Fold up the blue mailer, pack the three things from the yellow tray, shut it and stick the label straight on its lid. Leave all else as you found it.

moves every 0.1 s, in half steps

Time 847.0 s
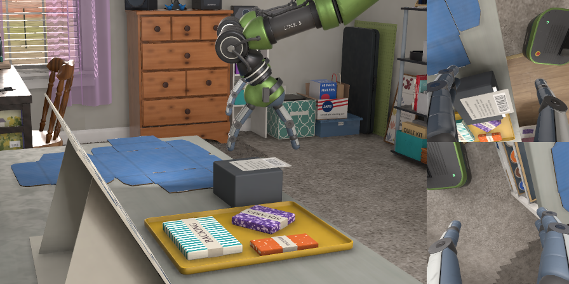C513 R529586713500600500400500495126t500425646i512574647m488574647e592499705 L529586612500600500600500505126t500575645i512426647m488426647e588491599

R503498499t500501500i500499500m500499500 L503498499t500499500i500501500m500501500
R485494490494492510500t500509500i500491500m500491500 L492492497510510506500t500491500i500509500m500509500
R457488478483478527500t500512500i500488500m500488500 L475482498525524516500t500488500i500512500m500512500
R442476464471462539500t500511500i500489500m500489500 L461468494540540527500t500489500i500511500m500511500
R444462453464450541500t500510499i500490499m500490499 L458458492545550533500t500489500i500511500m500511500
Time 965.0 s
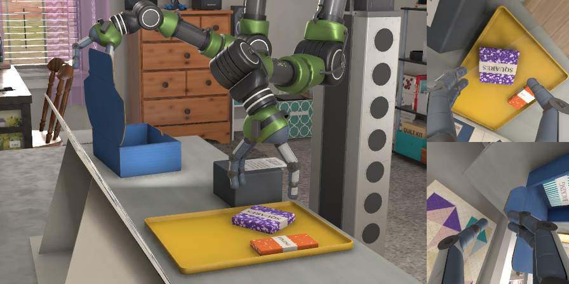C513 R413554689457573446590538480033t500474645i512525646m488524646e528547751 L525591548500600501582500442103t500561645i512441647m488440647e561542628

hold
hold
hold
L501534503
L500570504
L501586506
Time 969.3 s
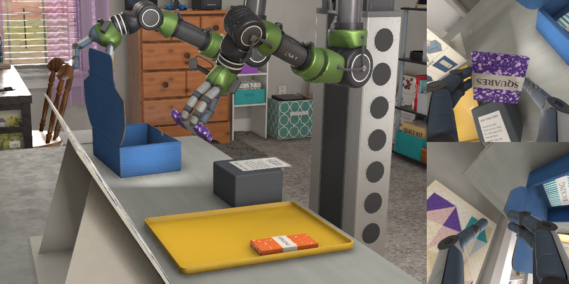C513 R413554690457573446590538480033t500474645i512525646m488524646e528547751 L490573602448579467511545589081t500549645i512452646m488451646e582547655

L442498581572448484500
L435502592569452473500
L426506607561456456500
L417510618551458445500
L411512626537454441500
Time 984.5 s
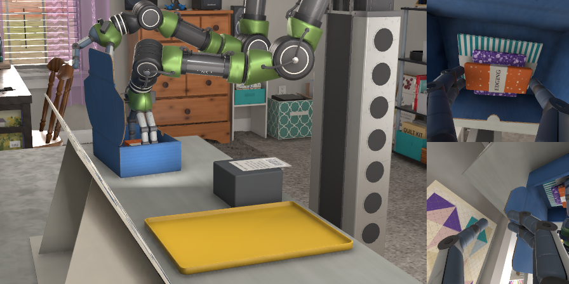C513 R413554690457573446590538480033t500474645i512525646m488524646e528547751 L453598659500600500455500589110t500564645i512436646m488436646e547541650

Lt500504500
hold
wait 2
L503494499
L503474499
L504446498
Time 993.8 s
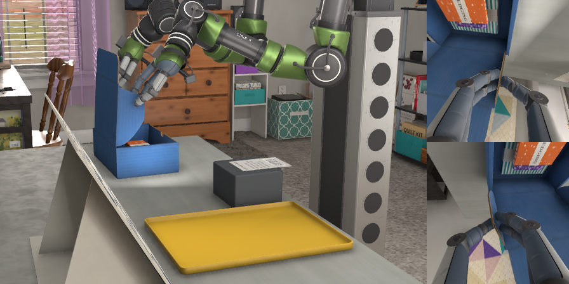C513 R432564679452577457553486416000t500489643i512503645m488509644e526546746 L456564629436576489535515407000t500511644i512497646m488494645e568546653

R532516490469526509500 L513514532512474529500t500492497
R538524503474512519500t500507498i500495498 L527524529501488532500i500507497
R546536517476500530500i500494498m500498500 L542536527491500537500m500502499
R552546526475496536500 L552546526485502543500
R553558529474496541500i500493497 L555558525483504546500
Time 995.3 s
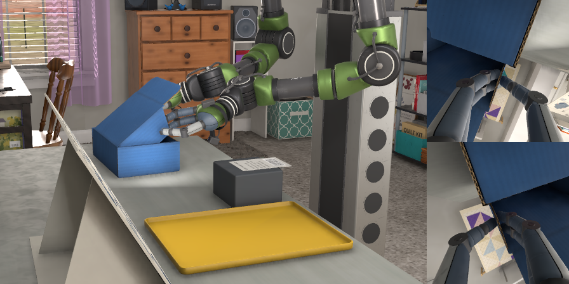C513 R447583686425524438558477422000t500491643i512504646m488510645e548543774 L471584638405524479527524407000t500511644i512497646m488492645e600544648

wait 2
Rt500503499i500495498m500497499 Li500506497m500506497
Rt500499500i500499500m500499500
Rt500498500i500502500m500502500
Rt500497500i500503500m500503500
Rt500496500i500504500m500504500
Rt500493501i500511500m500507501
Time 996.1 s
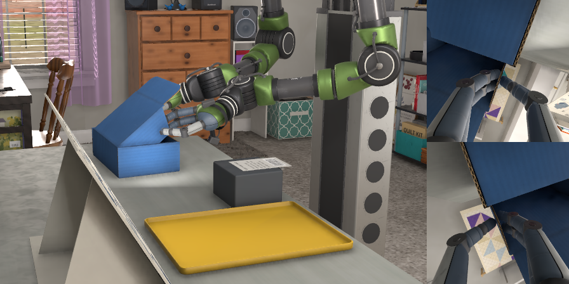C513 R447584686425524438558477422005t500488644i512507647m488513645e548543774 L471584638405524478527524407000t500511644i512497646m488492645e600544648

Ri500512500
Rt500495502
Rt500497501
Rt500498501
R512494515
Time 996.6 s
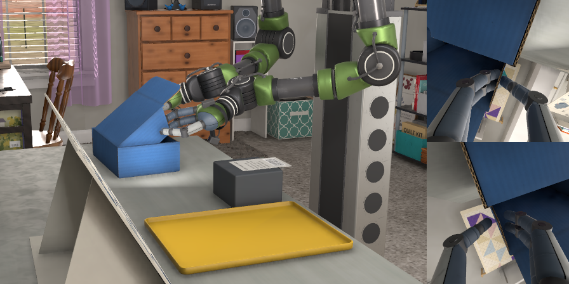C513 R447584686425524438558477422020t500481645i512519647m488518646e548543774 L471584638405524478527524407000t500511644i512497646m488492645e600544648

R528486541t500499500
R530476569508502495500t500491500i500508500m500509500
R516468583520504484500t500483500i500516500m500517500
R491458582531504470500t500476500i500524500m500526499
R470450571538502458500t500473500i500527500m500528500
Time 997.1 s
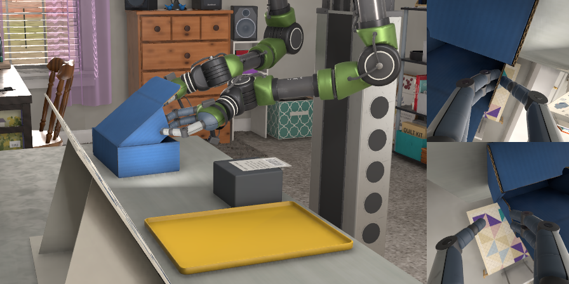C513 R450580698426534442555479419049t500466646i512532647m488533647e556540780 L471584638405524478527524407000t500511644i512497646m488492645e600544648

R455444545543498451500t500480500i500521500
R447438516543492447500 Lt500495498m500508497
R443436490541484443500
R444438469536478440500m500501500
R446442454532474438500
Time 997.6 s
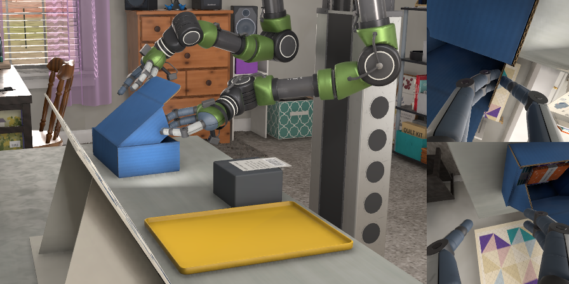C513 R440569702448572453552483416089t500447646i512552647m488553647e546545763 L471584638405524478527524407000t500511644i512497646m488492645e600544648

R451450443528470440500
R457464433524466439500
R464480425518460441500
R474494422511458441500
R480504419505454444500
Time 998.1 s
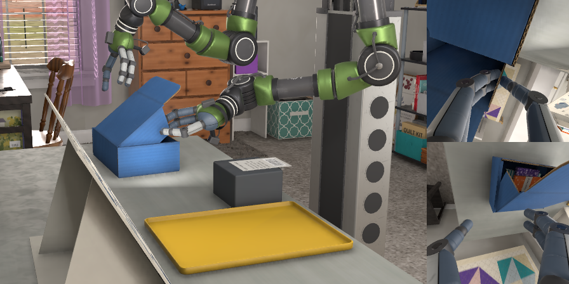C513 R433564691488591459561474425089t500447646i512552647m488553647e513544741 L471584638405524478527524407000t500511644i512497646m488492645e600544648

R486512420501452446500
R488516422496450450500
R490518423489448453500
R490518423484446457500
R490522425480446461500
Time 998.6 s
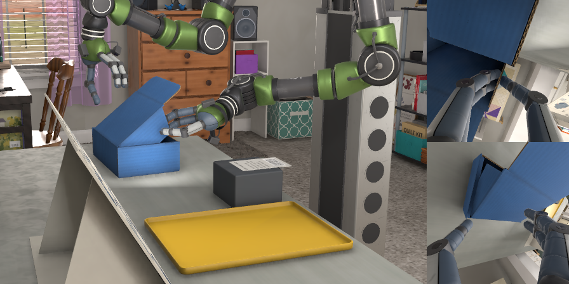C513 R431567673538585463569447451089t500447646i512553647m488553647e492534728 L471584638405524478527524407000t500511644i512497646m488492645e600544648

R492526426476446463500
R493536432474450470500
R496550436476460478500
R501570446482472487500 Lm500509496
R505590458
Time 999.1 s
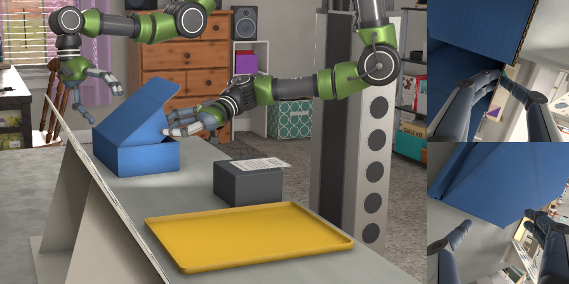C513 R429575659566568469567428483089t500447646i512553647m488553647e478522719 L471584638405524478527524407000t500511644i512497646m488492645e601544648

R512586474
R514560490500502504500t500510500i500493500m500492500
R513532501500506507500t500502500i500498500m500497500
R515516507502506508500t500509500i500493500m500493500
R514508509500506507500t500498500i500500499m500501500
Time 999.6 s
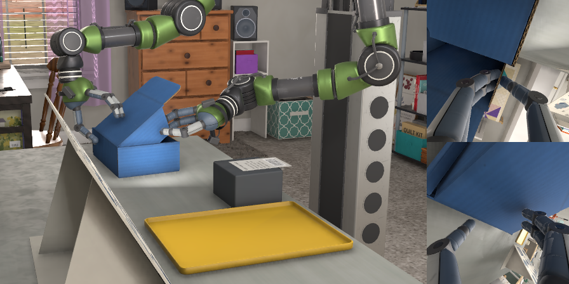C513 R431586657565569468568428485080t500452646i512549647m488549647e479522718 L471584638405524479527524407000t500511644i512497646m488492645e601544648

hold
Rm500502500
hold
Ri500499501
hold
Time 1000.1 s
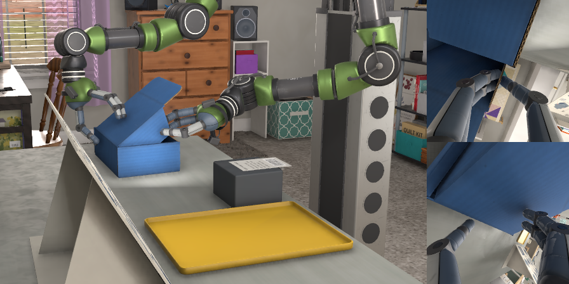C513 R432587657564570467569429484082t500450646i512550646m488549647e481524719 L471584638405524478527524407000t500511644i512497646m488493645e601544648

Lt500496499i500504499m500507497
Ri500498501 Lt500499500i500501500m500502499
Lt500501500i500499500m500499500
Lt500502500i500498500m500498500
Ri500497501 Lt500503500i500496500m500496500
Lt500504500i500495500m500495500
R504500500 Lt500507500i500487500m500494501
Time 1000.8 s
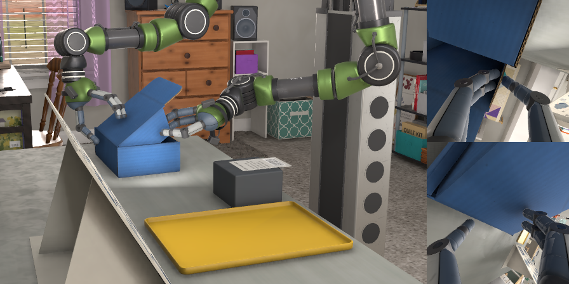C513 R432587657564570467569429484082t500450646i512550647m488549647e481524719 L471584638405524479527524407006t500515645i512494646m488489645e601544648

Lt500507500m500494501
Lt500503501m500495502
Ri500496500 Lt500500501
L510498504m500498501
L539492520496500500500i500499500
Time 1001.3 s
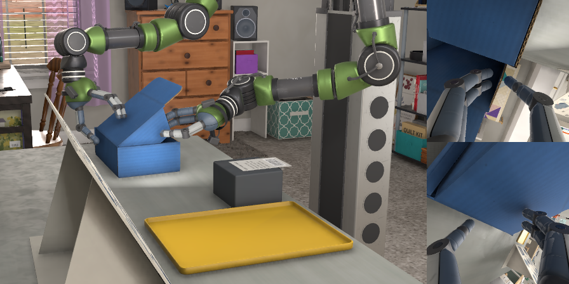C513 R432587657564570467569429484082t500450646i512550647m488549647e481524719 L471584638405524479527524407020t500520645i512483646m488483647e601544648

L573486541489504495500
L588480560469512485500
L582476568449522475500
Ri500496500 L566474575433528467500
L551470580425530462500
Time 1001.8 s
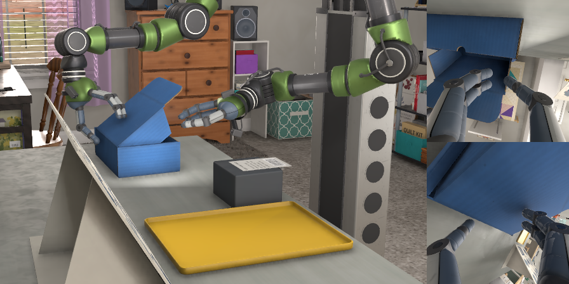C513 R432587657564570467569429484082t500450646i512549646m488549647e481524719 L485581648407530481520500402020t500519646i512482646m488482647e607541638

L535464583421530460500
L519456585421530460500
L502448584421532460500
L488442580422532463500
Ri500496501 L476438575420532462500
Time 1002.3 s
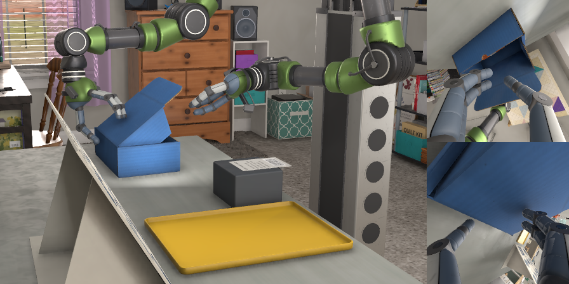C513 R432587657564570467569429484082t500450646i512549646m488549647e481524719 L489573665413545480492447415020t500519646i512482646m488482647e600542632

L469436572422532463500
L462436568421532460500
L457434565423530461500
Ri500495500 L443436554428528464500
L434440541436526470500
